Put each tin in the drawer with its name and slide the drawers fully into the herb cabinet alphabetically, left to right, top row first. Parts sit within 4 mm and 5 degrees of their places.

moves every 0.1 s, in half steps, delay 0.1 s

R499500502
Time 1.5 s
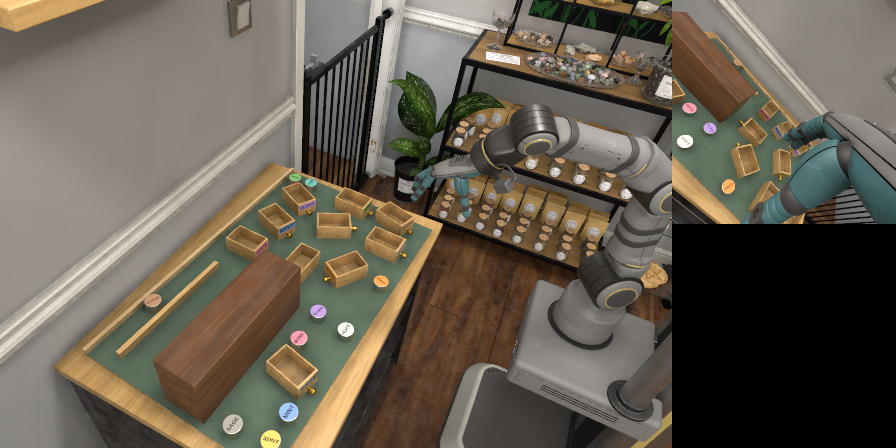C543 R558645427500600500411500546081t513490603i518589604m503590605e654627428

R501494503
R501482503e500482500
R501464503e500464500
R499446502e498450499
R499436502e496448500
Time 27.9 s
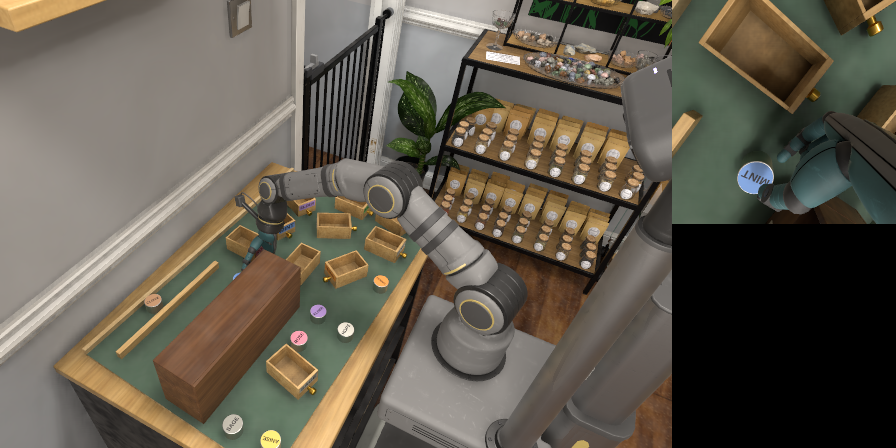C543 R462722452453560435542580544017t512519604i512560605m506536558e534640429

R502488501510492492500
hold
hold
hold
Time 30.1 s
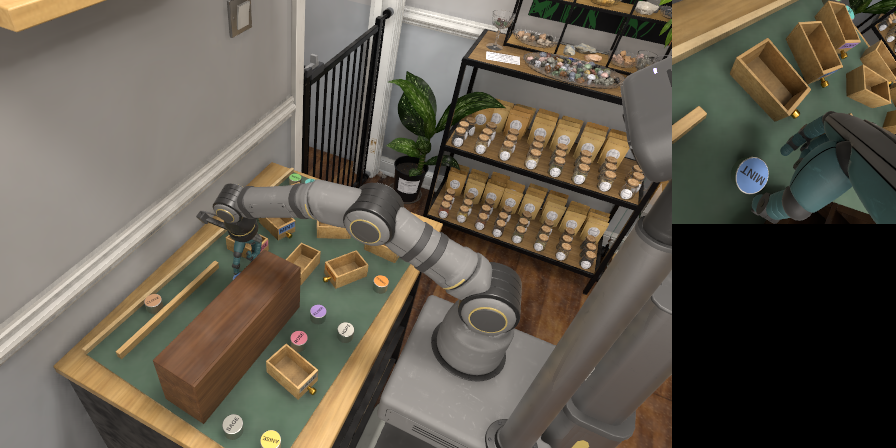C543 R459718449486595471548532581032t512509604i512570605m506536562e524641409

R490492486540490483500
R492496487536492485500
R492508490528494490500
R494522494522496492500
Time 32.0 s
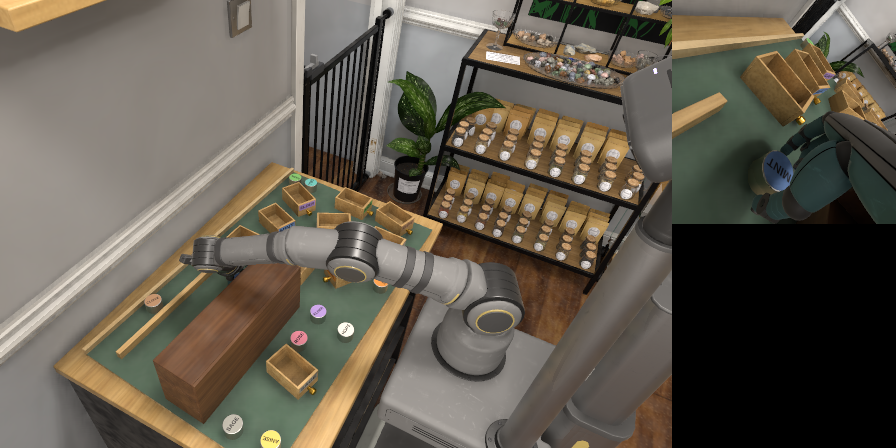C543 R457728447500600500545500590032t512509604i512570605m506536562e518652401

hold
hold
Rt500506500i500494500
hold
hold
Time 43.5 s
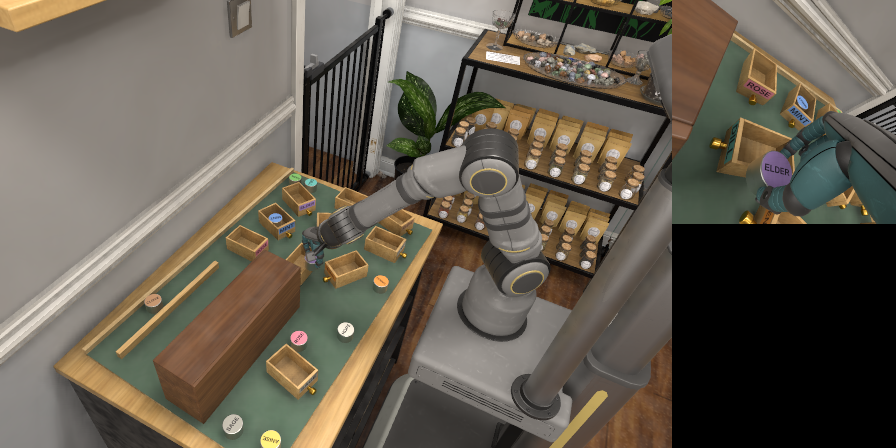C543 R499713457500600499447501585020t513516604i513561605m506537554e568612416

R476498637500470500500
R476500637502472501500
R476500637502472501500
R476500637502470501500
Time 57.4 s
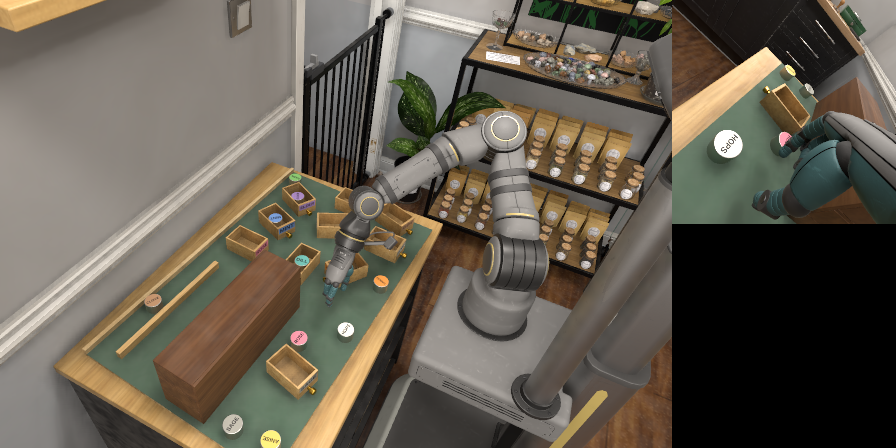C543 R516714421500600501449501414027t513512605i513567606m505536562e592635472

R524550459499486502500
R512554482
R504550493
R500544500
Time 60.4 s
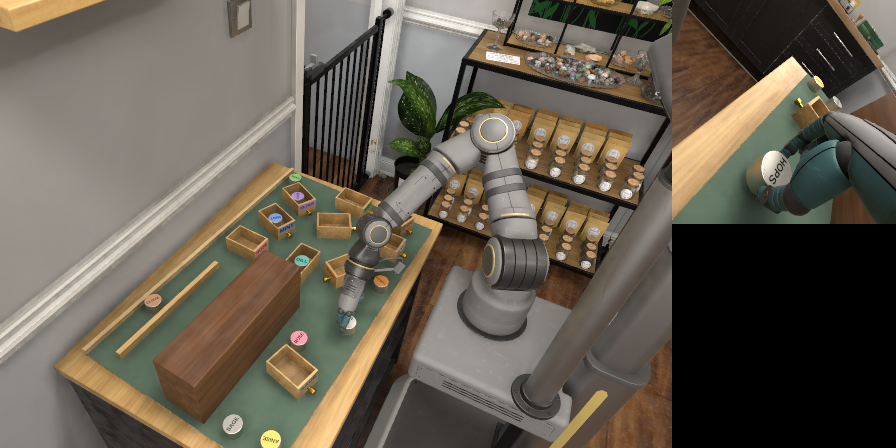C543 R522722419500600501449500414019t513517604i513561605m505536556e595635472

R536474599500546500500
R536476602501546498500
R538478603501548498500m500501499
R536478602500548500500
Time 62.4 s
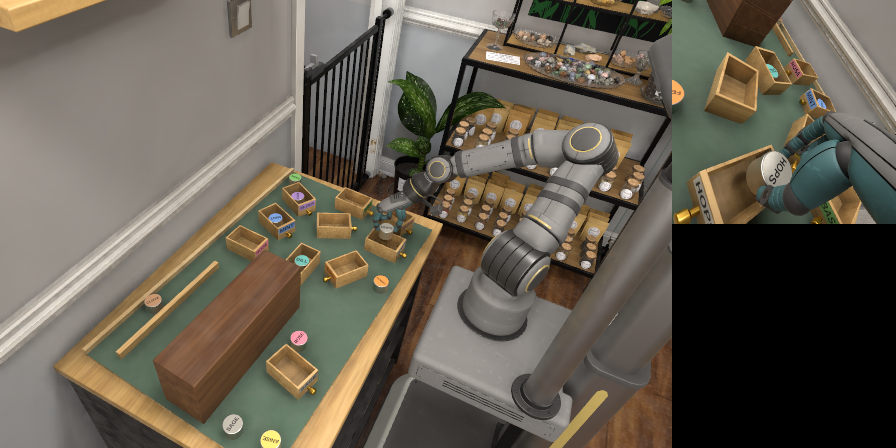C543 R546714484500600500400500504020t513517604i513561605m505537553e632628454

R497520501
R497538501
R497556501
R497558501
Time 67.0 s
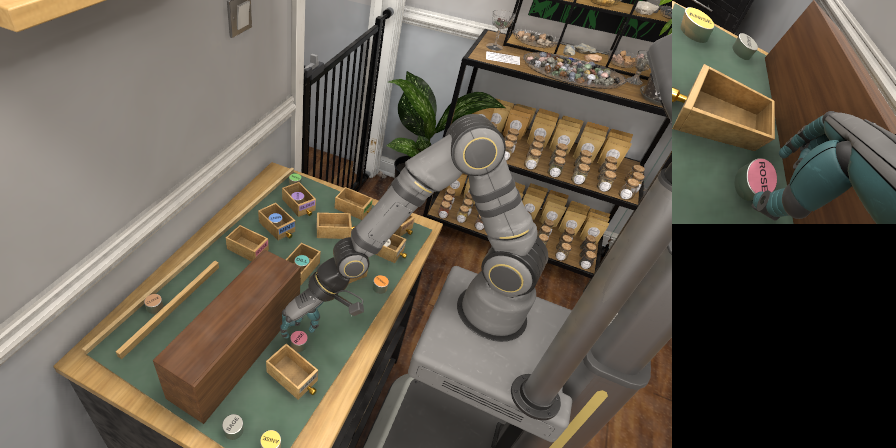C543 R494724407500600501405500468028t513511604i512567606m505536562e565615431

R502530501
R502516501
hold
hold
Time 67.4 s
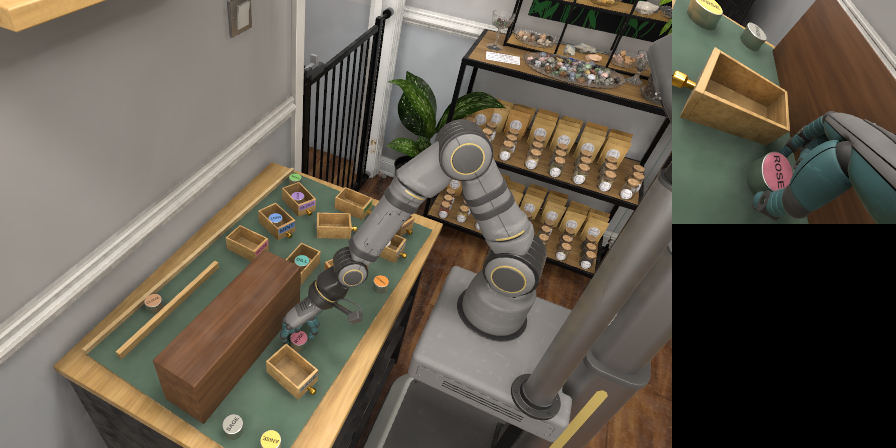C543 R494728407500600501405500468028t513511604i512567606m505536562e562617431

hold
Rt500505500i500495500
hold
Rt500505500i500494500
Rt500505500i500494500
Rt500503499
Rt501509499i502490498m500500498
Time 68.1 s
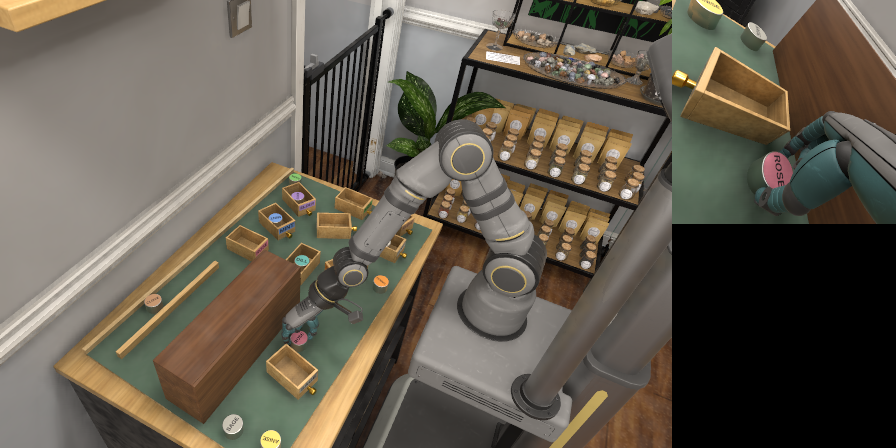C543 R494728407500600501405500468021t513515605i512562606m505536562e562617431

Rt501515497i502484496m500500497
Rt501517497
R499494502t502519496i502483496m500500497
R499484502t501519496m500500497
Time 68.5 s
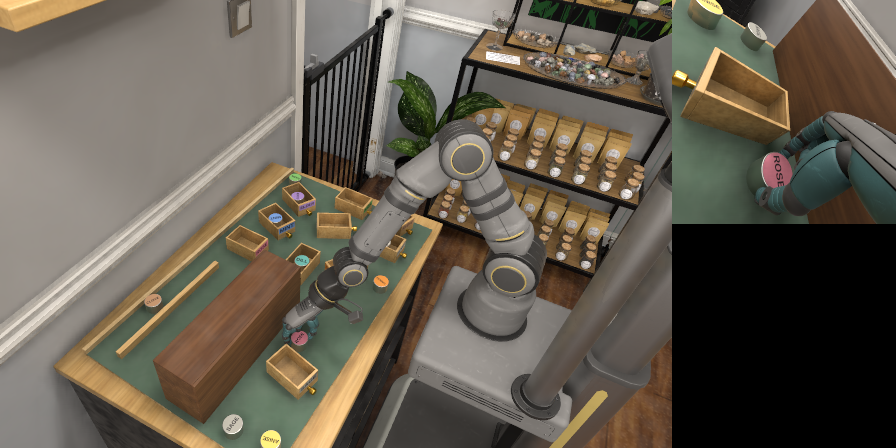C543 R494728407500600501405500468020t513516605i513560605m505536559e562617431

R498460503
R498434506498502499500i502483495m500500497
R496408509
R493388515
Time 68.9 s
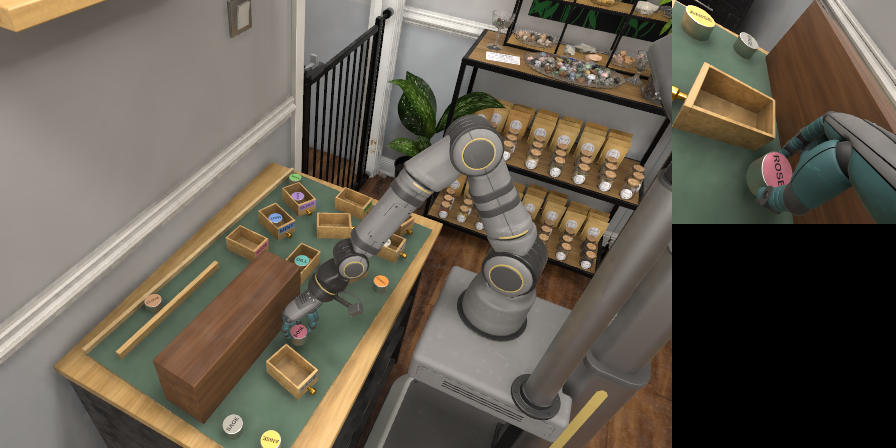C543 R494718408500600500405500468020t512516605i513560606m505536556e569613432

R491376518500502500500t502517496m500500498
R489372524500504500500
R484380532500504500500
R475394546500506500500
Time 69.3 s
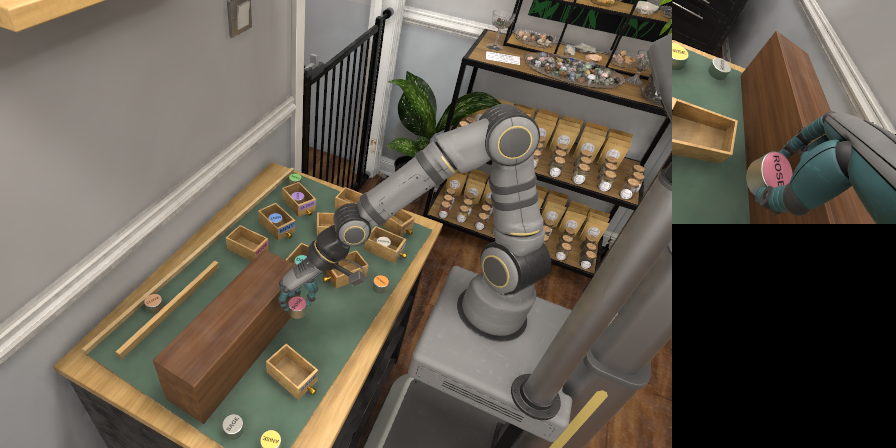C543 R492699411500600501405500470020t512516605i513560605m505536554e579609433

R465420565498508499500m500501499
R453448587498512499500
R444472602498516499500
R439488613500516500500
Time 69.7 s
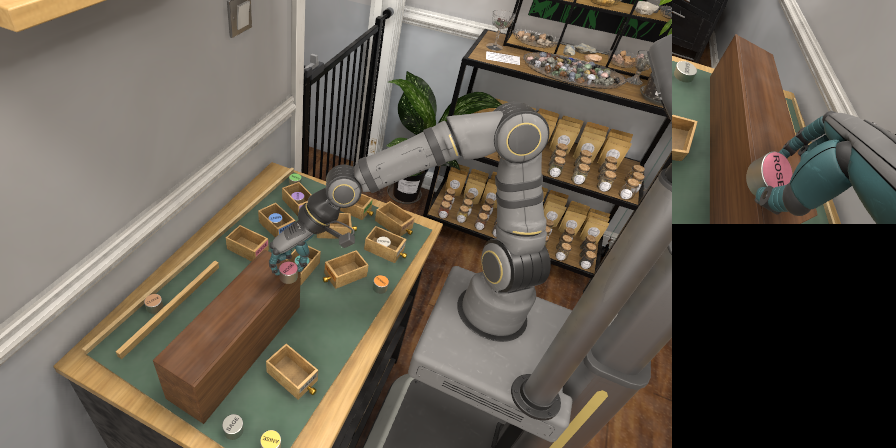C543 R485685424500600500403500476020t513516605i513560605m505537553e582610437

R437498616500518500500
R437504616502518501500
R438514615502518501500
R441526610502516501500
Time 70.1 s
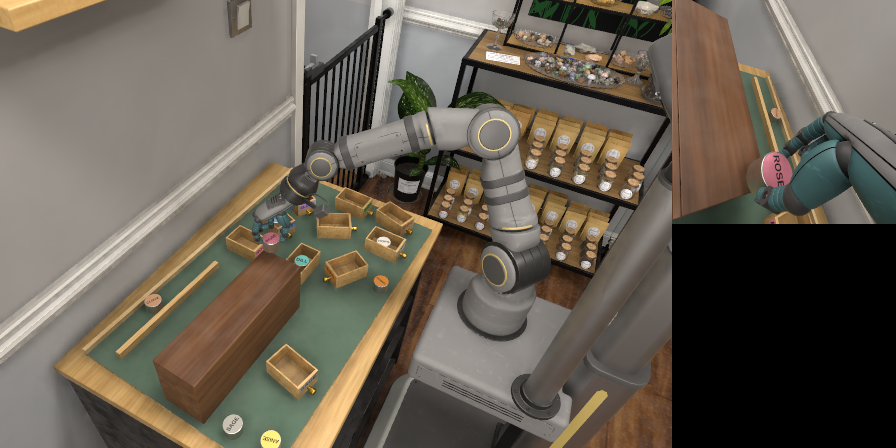C543 R474686444501600500401501487020t513516605i513560605m505537553e574616445

R444546604499514502500
R449564598499514502500t503518496
R450576592502514501500
R452582588502514501500
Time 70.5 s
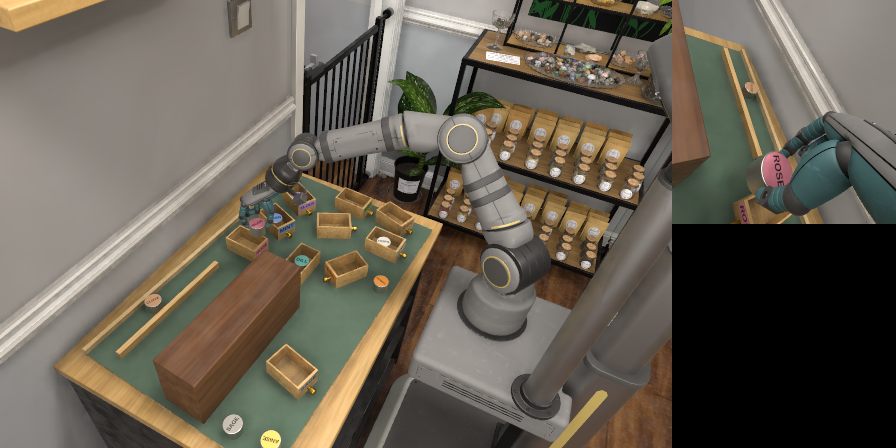C543 R465695462501600499400501495020t513516605i513560605m505537553e565627453

R454584582502512501500
R458584575501512503500
R467574562501510503500
R477556542
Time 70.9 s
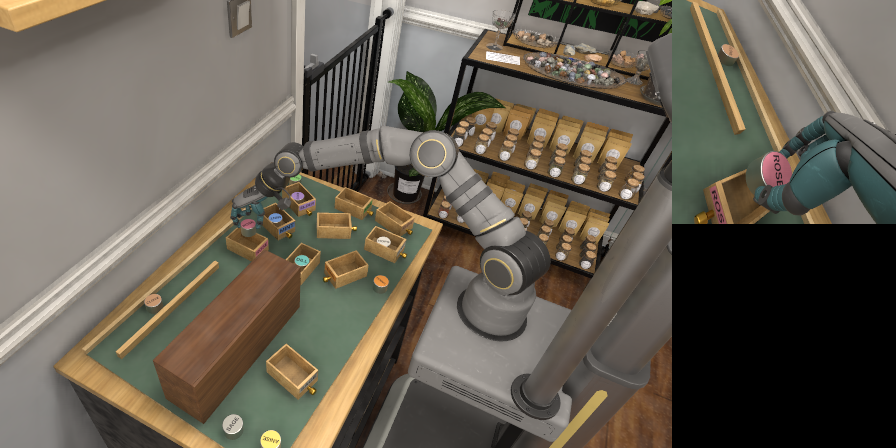C543 R458708474501600499400501502020t514516605i513560605m505537553e558637457

R486534525
R495516511500502500500
R498506503
hold
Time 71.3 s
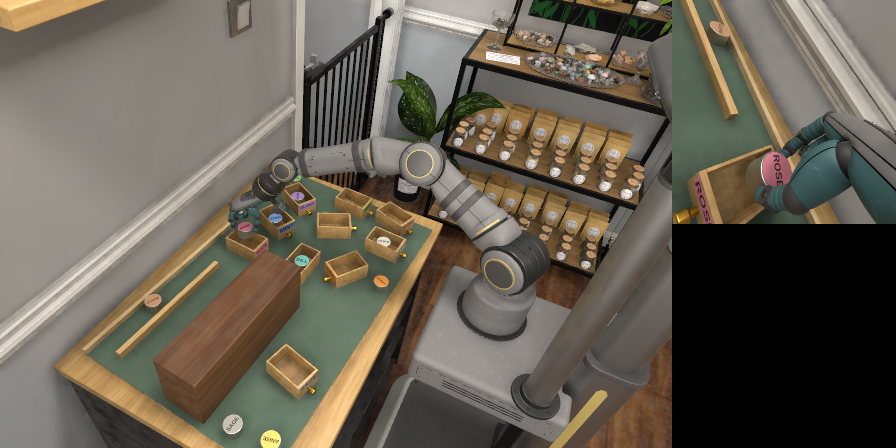C543 R456714479500600499400500504020t514516605i513560605m505537553e554645459

hold
hold
R500516500502500501500
R500536500
R500554500
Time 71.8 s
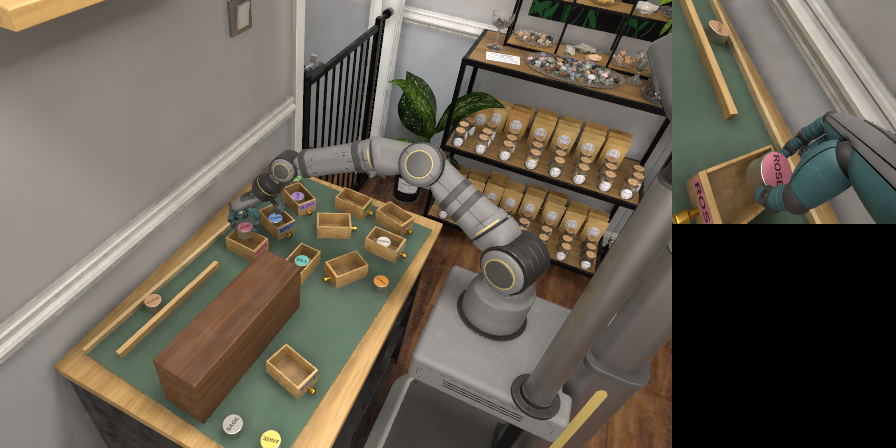C543 R456716479500600500400500504020t514516605i513560605m505537553e553646459

R500558500
R502546501e496528509
R502534501
hold
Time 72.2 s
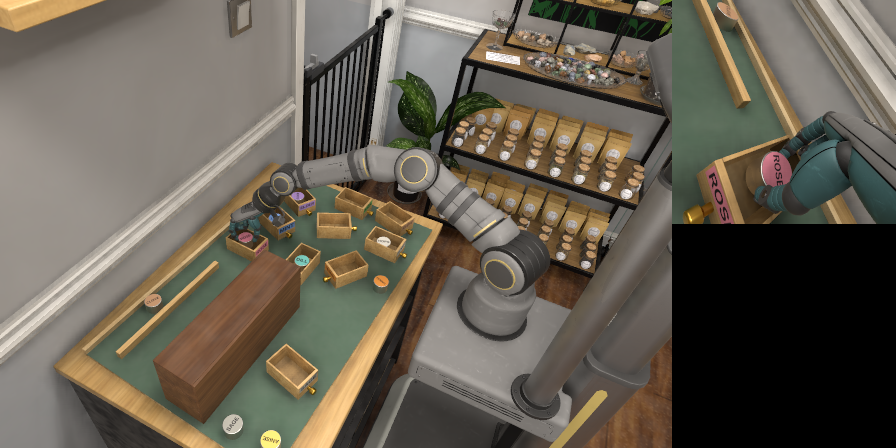C543 R456724478500600500400500504020t514516605i513560605m505537553e552650459

R500506500
hold
hold
Rt500509498i500492498
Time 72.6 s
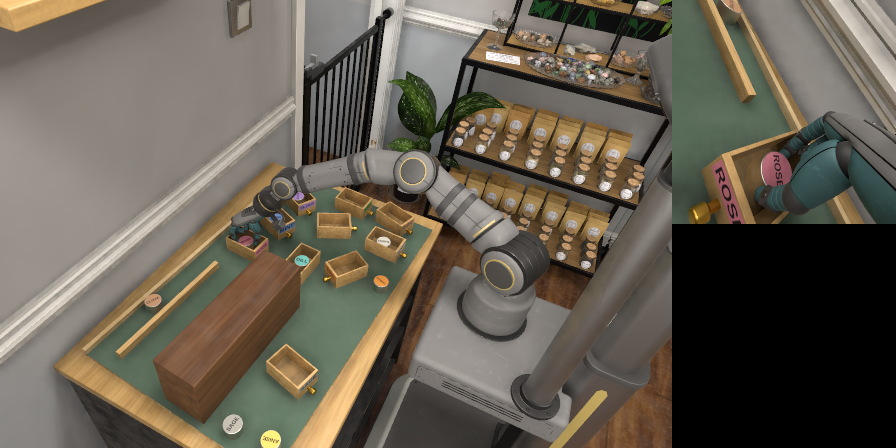C543 R456727479500600500400500504020t514516605i513560605m505537553e552651460

Rt500499500i500499500
Ri500501500
Rt500498500i501501500
Rt500499500i500502500
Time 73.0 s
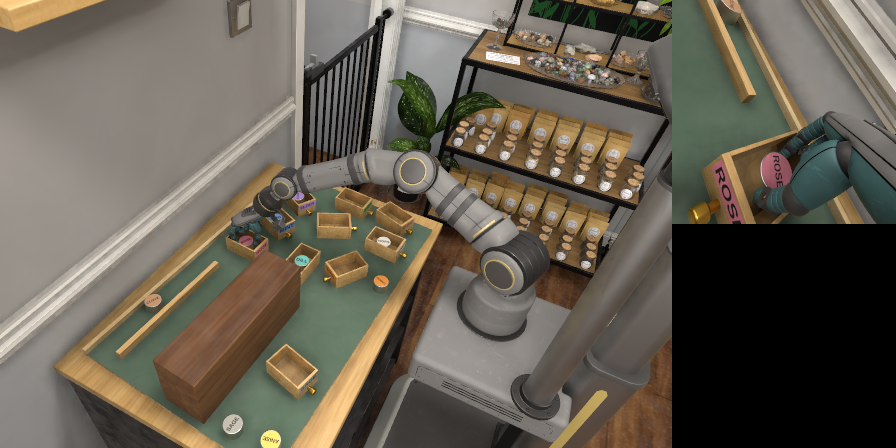C543 R456727479500600500400500504023t514514605i513562605m505537553e552651460

Rt500498500i500503500
Rt500497500i500505500m500499503
Rt499498500i500504500m500500505
Rm500500506
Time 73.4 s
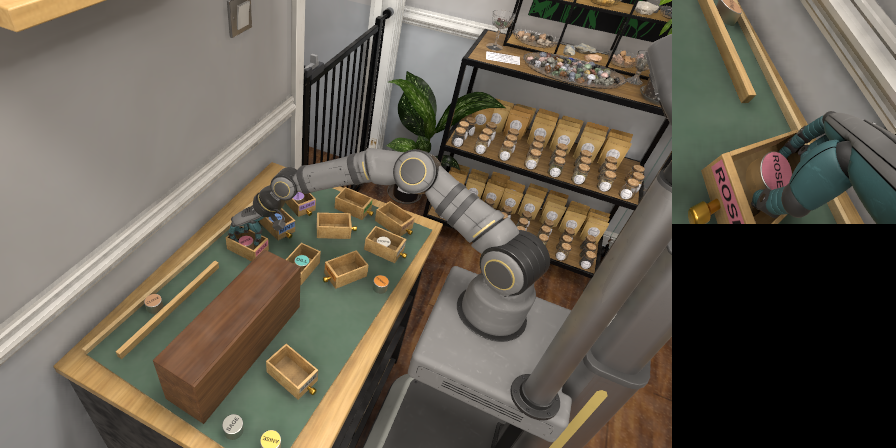C543 R456727479500600500400500504028t514511605i513566605m505537555e552651460

Rt499500500m500500505
R500492500m500500505
R500482500
R502462494
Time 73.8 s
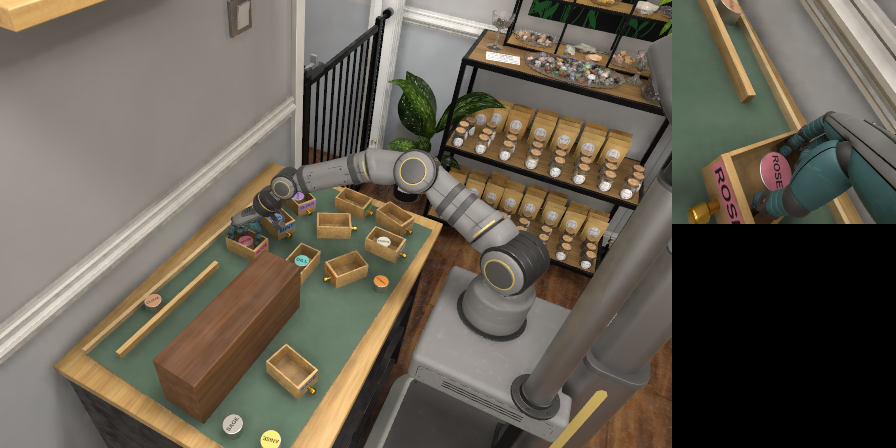C543 R456726478500600500400500504028t513511605i513567605m505537561e552651460

R504438483m500500501
R505420463
R506410435500502500500
R509410413
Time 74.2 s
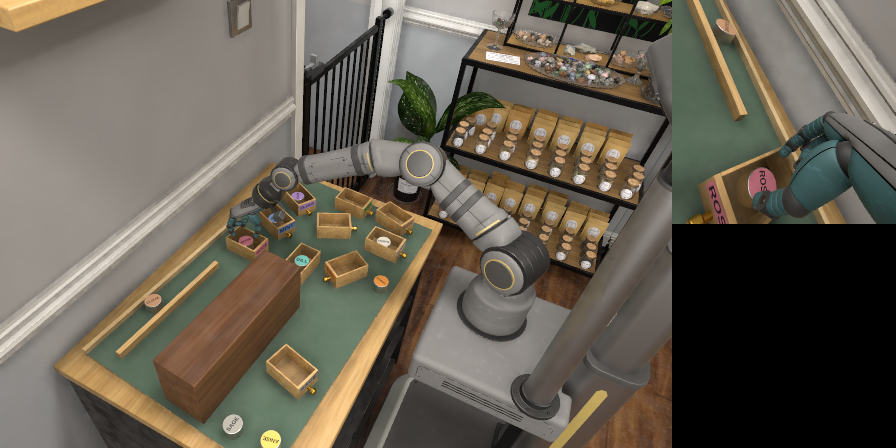C543 R456714473500600500400500504028t513511605i513567605m505537562e555641457

R510410399500504500500
R512412393500504500500
R511414391498504499500
R512422386498504499500
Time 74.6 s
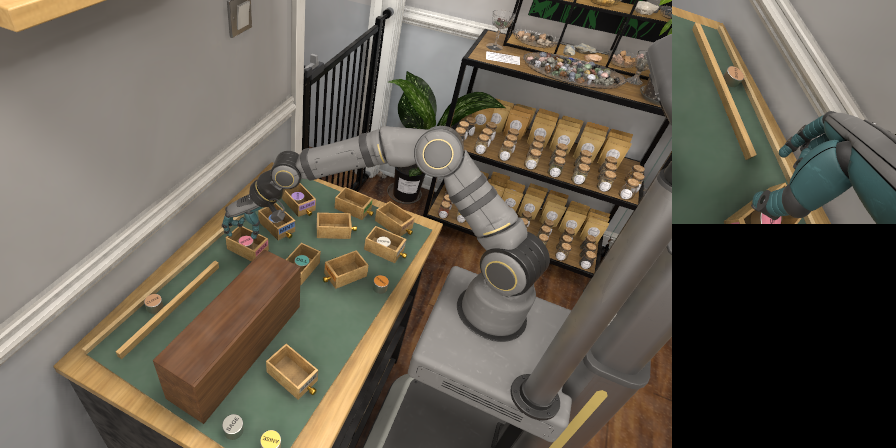C543 R458700457499600501400499506028t513511605i513567605m505537562e557630449

R512436382498504499500
R512454374500506500500
R514472368
R513486366500506500500
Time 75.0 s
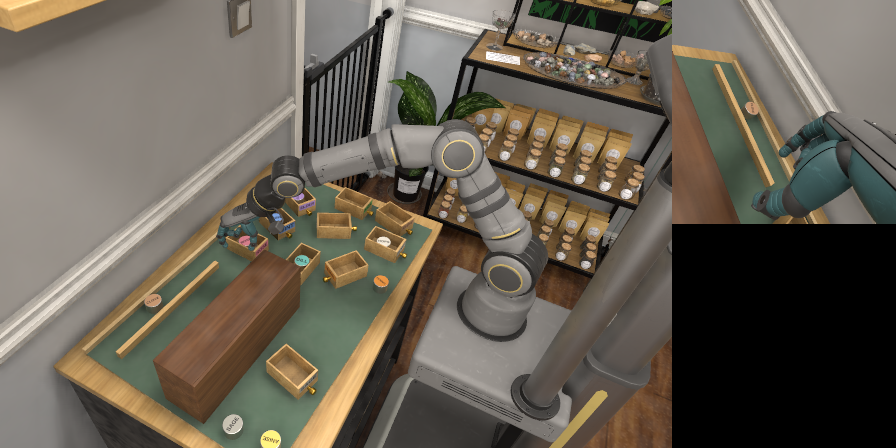C543 R460689433500600500400500510028t513511605i513567605m505537562e561619434

R514494364
R513498363500506500500
R514498361
R514500361498506499500e493500445
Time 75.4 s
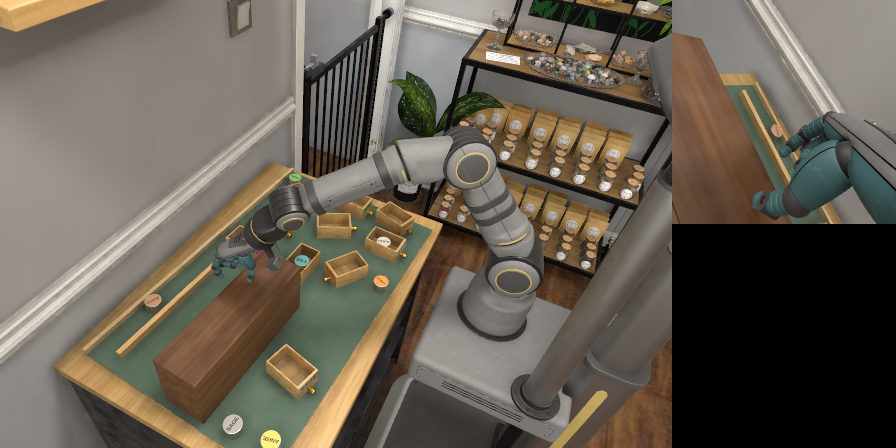C543 R461689412500600500401499512028t513511605i513567605m505537562e562616425

R515500362498506499500e490504449
R514500364500506500500e486510448
R515500362500506500500
R513506366
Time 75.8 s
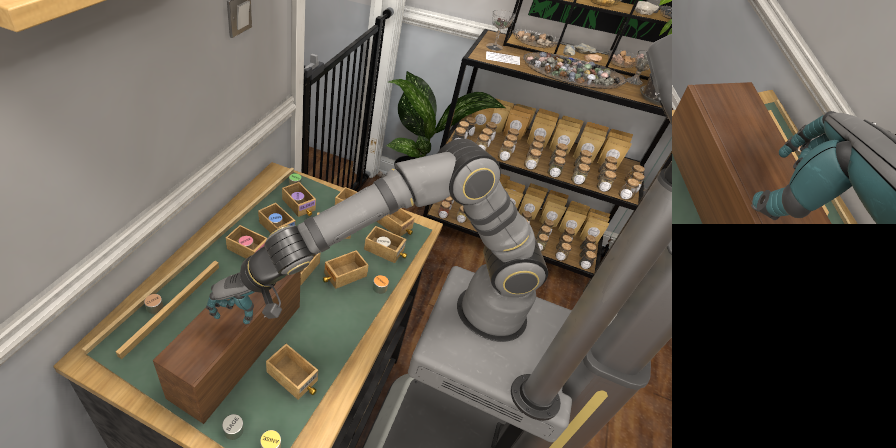C543 R464689388500600500401500516028t513511605i513567605m505537562e560617415

R514518371500504500500
R511542391500504500500
R510572411
R507598438
